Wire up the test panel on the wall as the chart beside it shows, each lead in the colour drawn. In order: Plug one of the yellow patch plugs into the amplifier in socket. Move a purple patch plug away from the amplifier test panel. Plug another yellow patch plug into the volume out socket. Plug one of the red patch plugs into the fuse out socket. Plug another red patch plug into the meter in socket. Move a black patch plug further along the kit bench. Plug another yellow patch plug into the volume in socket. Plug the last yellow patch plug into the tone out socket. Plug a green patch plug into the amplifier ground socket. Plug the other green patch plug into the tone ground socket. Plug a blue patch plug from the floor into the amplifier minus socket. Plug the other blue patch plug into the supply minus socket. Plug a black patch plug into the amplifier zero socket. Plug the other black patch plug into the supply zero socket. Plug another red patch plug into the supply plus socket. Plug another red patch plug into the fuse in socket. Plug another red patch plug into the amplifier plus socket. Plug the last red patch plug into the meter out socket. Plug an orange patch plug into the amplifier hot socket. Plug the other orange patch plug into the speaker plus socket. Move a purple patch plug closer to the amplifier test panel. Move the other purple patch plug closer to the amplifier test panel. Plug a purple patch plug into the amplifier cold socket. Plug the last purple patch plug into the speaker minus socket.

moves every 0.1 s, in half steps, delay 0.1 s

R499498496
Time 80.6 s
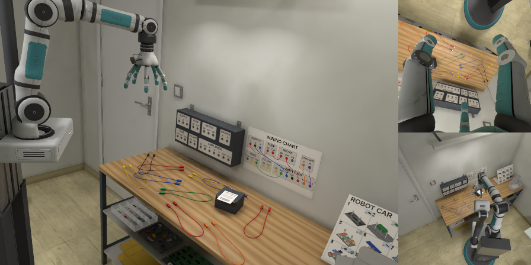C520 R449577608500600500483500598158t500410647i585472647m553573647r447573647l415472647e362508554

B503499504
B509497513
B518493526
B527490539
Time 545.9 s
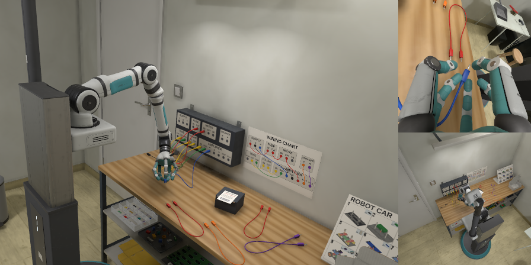C520 R475705631512564424403524505040t500464646i534489646m521529647r501512644l492491646e441571648

R498460522502472499500
R496452534502460499500
R494448545501450497500
R495448553502442499500
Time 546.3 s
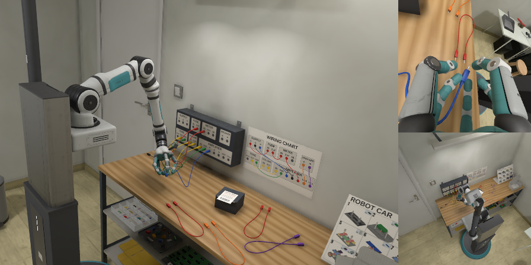C520 R475696638530565430405524481040t500464646i534489646m521529647r501512644l492491646e432560651

R495448560503438501500
R495448562504438500500
R494448564504438500500
R493448567504438500500
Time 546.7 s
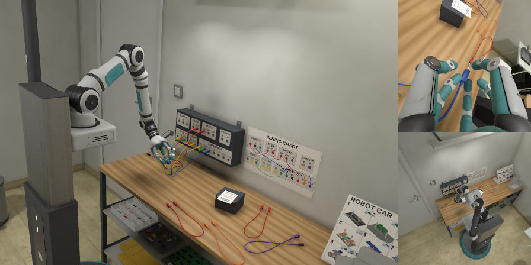C520 R474685653559566453424525440040t500464646i534489646m521529647r501512644l492491646e420546650

R495448570505438502500
R496448574506438504500
R497450576505438502500
R496452581505438502500
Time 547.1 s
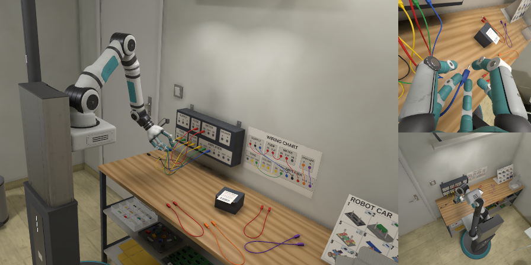C520 R473674670572568488460527412040t500464646i534489646m521529647r501512644l492491646e413535643

R494456586505438502500
R495458588503438501500
R496460591501438497500
R498464591499438496500
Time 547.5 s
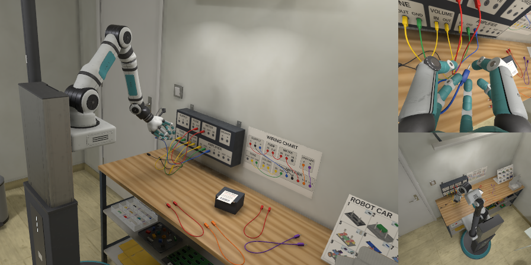C520 R472664691568569523504528404040t500464646i534489646m521529647r501512644l492491646e411528637

R503472587497442497500
R510478582496450495500
R521488571496464495500
R532496561497478497500
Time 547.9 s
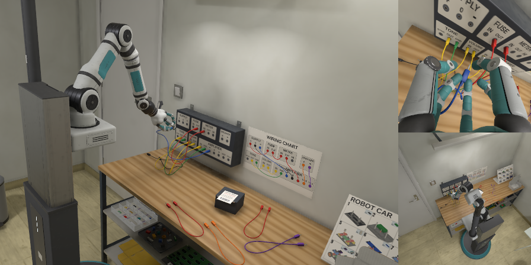C520 R472659711556568546543524413040t500464646i534489646m521529647r501512644l492491646e413529637

R541502553499488498500
R547506546
R545508539
R538506533
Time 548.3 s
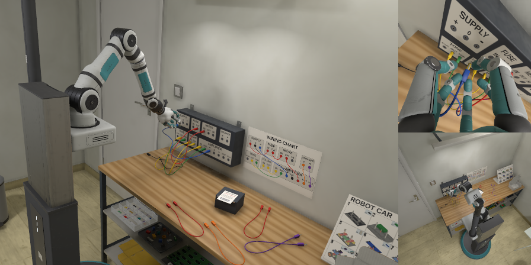C520 R481661723554568550550522416040t500464646i534489646m521529647r501512644l492491646e419535641

R526504524
R518500514
R508498505
hold
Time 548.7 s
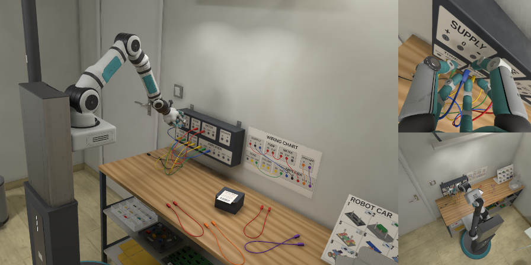C520 R486662729554568550550522416040t500464646i534489646m521529647r501512644l492491646e421539643

hold
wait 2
Ri491503500
hold
hold
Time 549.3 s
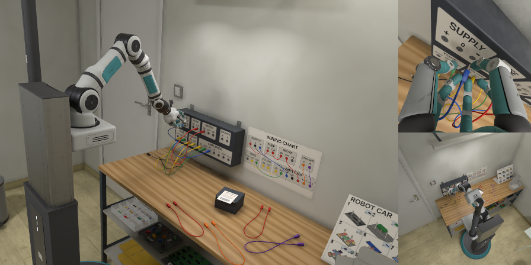C520 R486662729554568550550522416040t500464646i529491647m521529647r501512644l492491646e421539643

hold
hold
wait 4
R505496502499500503500
R509494507
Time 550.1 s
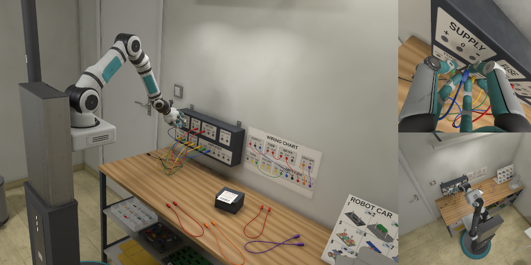C520 R486662729553568550550522416040t500464646i526492646m521529647r501512644l492491646e421539643

R510492509497500503500
R509494507498500505500
R508496503
R505498502
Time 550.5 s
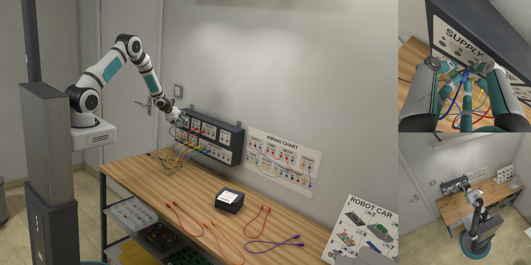C520 R489661731551571549549522416040t500464646i526492646m521529647r501512644l492491646e422540643

R505498502
R504502500
R504502499
R504500499
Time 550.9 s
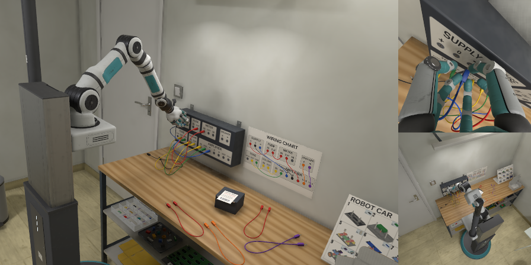C520 R490662732551571549549522416040t500464646i526492646m521529647r501512644l492491646e422541644

R504498500
R504496500
R502496499
hold
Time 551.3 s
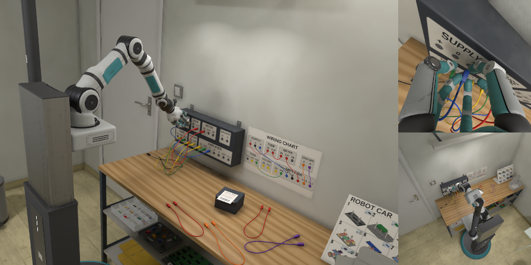C520 R490661733551571549549522416040t500464646i526492646m521529647r501512644l492491646e423541644

hold
hold
R500500496504500494500
R500500496509500490500
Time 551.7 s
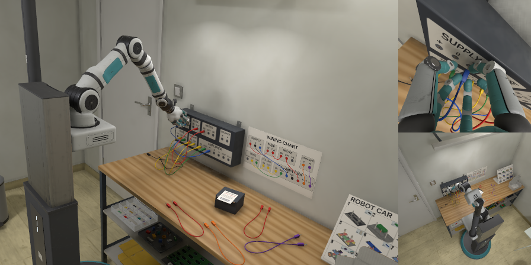C520 R491661733552570549549522416040t500464646i526492646m521529647r501512644l492491646e422541644

R499498496511500489500
R499498496511500489500
R502498499508500493500
R505496502
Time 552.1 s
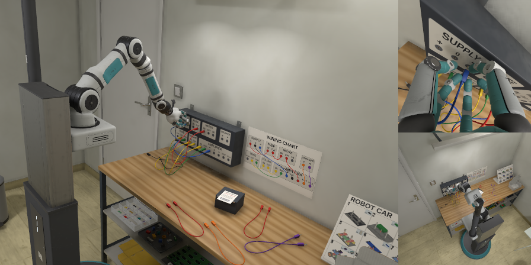C520 R490662733557562554551525418040t500464646i526492646m521529647r501512644l492491646e422542645

R508496503
R508496503
R507496502
R504496500
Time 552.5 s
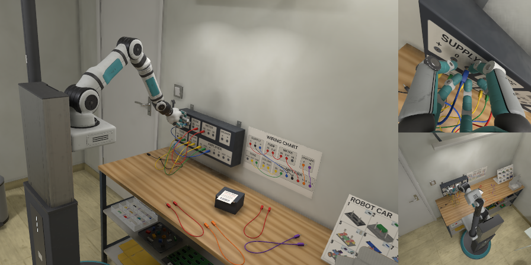C520 R491661734557562554551525418040t500464646i526492646m521529647r500512644l492491646e423543645

hold
hold
Rt500514500i496501500m492489500r494509500l490497500
hold
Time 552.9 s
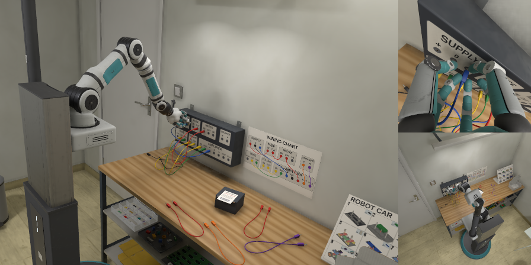C520 R491661734557562554551525418040t500464647i525492646m521529647r500512644l491491646e423543645

Rr494509500l490496500
Rr493508499l489497500
Rr493503501l495502501
Rr494499502l498504501
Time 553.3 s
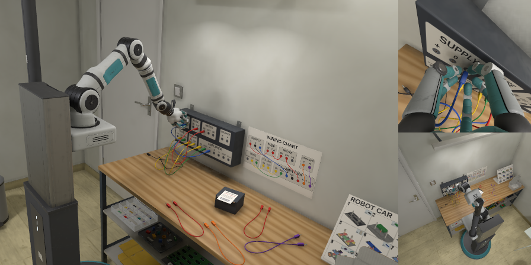C520 R492661734557561554551525418030t500477646i522493646m514519647r493522643l479487646e423543645

Rr496497503l501505501
Rr498497502
Rr499497501
hold
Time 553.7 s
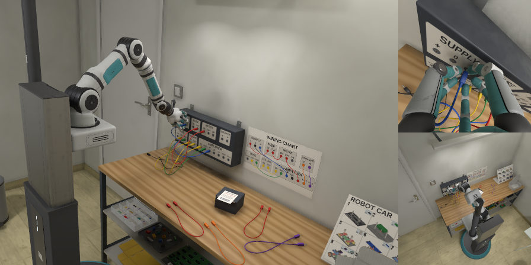C520 R492661734557561554551525418030t500478646i522493646m513518647r487520647l479492647e423543645

hold
hold
hold
R499498496
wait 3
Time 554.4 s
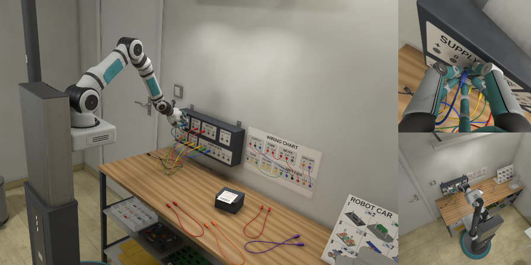C520 R492661734557561554551525418029t500478646i522493646m513518647r487518647l479492647e423543645

R498498494504500494500
R495500491509500490500
R495504491515498484500
R497506493520498480500
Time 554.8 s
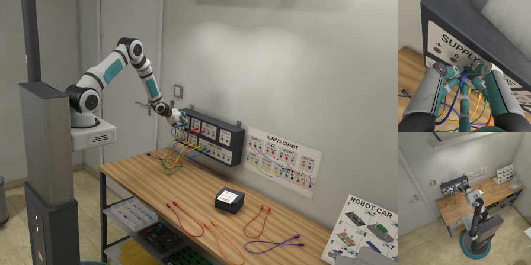C520 R491661733561553559554526420029t500478646i522493646m513518647r487518647l479492647e423544646

R498508494521498477500
R499506496523500476500
R499506496523500476500
R498506494521498477500
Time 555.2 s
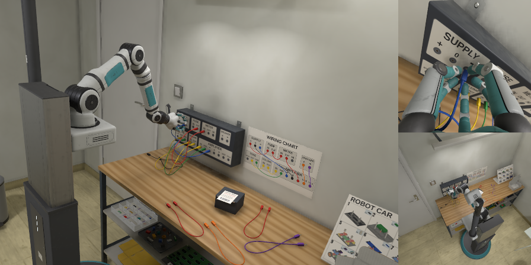C520 R491663733568531566559530425029t500478646i522493646m513518647r487518647l479493647e425552651

R498506494516498481500
R500504496514500486500
hold
R499498496
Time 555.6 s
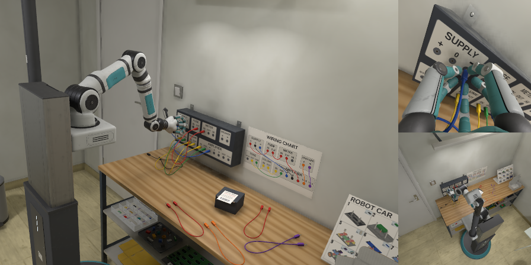C520 R491664733570518569563531428029t500478646i522493646m513518647r487518647l479493647e426559654

hold
hold
Rt500501500i499500500m499498500r501498500l502501500
Rt500505500i496501500m497496500r503496500l505502500
Rm497496500
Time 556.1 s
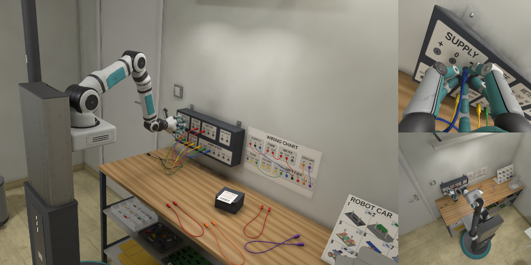C520 R491664733570518569563531428028t500478646i521493646m513518647r487517647l480493647e426559654

Rt500505500i495502500m497496500r504496500l505502500
Rt500505500i495502500m497496500r504496500l506502500
Rt500505500i495502500m497496500r503495500
Rt500505500i495502500m496495499r503495499l506502499
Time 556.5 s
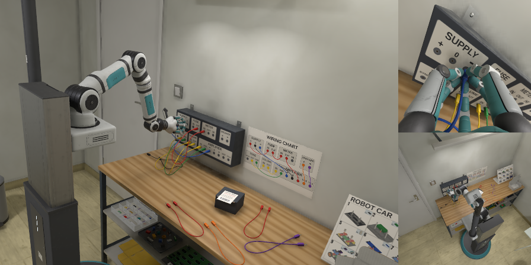C520 R491664733570518569563531428015t500485647i516495647m510513647r491513647l485495647e426559654

Rt500505500i495502500m496495499r503495499l501501499
Rt500500499i497501500m499499499r501499499
Rt500511493i484505490m490486490r510486490l518506489
Rt500521485i471509477m482475477r519475476l532510476
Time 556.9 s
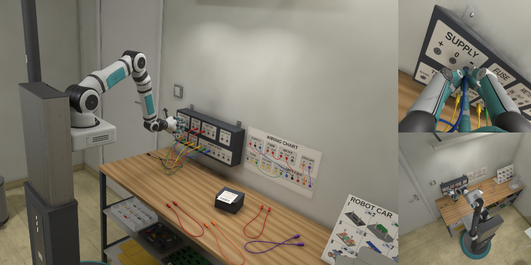C520 R491663733570518569563531428011t500487647i513496648m508511647r492511647l486496647e426559654

Rt500522485i471509476m482475476r519475476l531510476
Rt500520486r518476477
Rm483476477r518477478l529509477
Rt500522484i469510473m481473473r520474474l532510473
Rt500525482i466511469m479470469r522472470l535511469
Rt500527479i463512464m477468464r523470465l538512464
R500498496
